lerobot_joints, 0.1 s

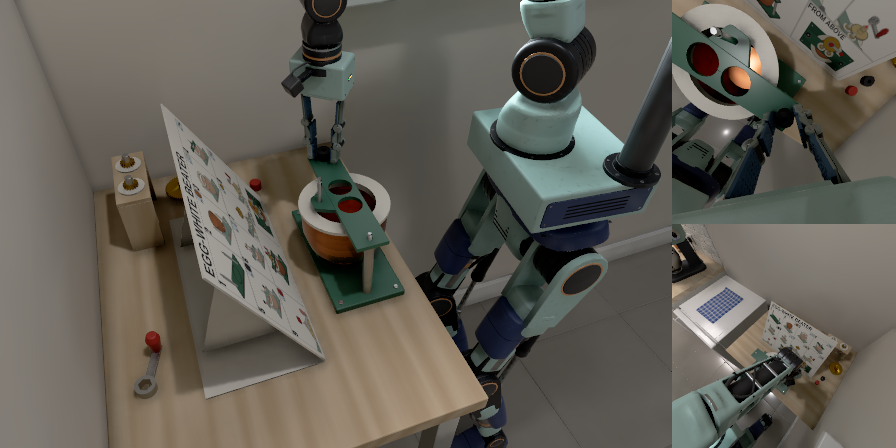R joints 50 17 42 124 -16 45 124, 401 -84 170, 0 0 -100, 84 -54 0, 32. Torso joints 422. Base. Camera 574 720 758, -17 -70 -69, -97 24 0
{"j1.pos": 49.8, "j2.pos": 16.5, "j3.pos": 41.5, "j4.pos": 123.6, "j5.pos": -15.7, "j6.pos": 44.6, "j7.pos": 124.5, "grip.pos": 23, "t1.pos": 422.1, "forward.pos": 0.0, "left.pos": 0.0, "turn_left.pos": 0.0}

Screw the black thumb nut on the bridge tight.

{"j1.pos": 54.9, "j2.pos": 18.4, "j3.pos": 47.8, "j4.pos": 123.4, "j5.pos": -19.1, "j6.pos": 45.8, "j7.pos": 102.2, "grip.pos": 23, "t1.pos": 422.7, "forward.pos": 0.0, "left.pos": 0.0, "turn_left.pos": 0.0}
